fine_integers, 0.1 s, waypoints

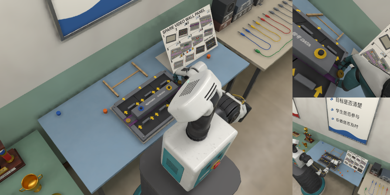R 432 -453 55, -1 -1 -100, 100 5 -1, 30, tips 15 24 125, 24 69 125, 6 69 125, -10 40 64, -22 39 58. Base. Camera -202 369 1367, 43 -37 -82, -66 -75 -1
43239,-45255,5464,-21691,-22718,124,3018,1507,2388,12459,2434,6875,12488,607,6935,12493,-1000,4022,6377,-2195,3944,5798,0,0,0

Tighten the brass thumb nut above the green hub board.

43299,-45367,5552,-17496,-25984,-18,2895,1442,2464,12369,2438,6810,12487,606,6897,12489,-1000,4022,6579,-2094,3944,5966,10,6,3
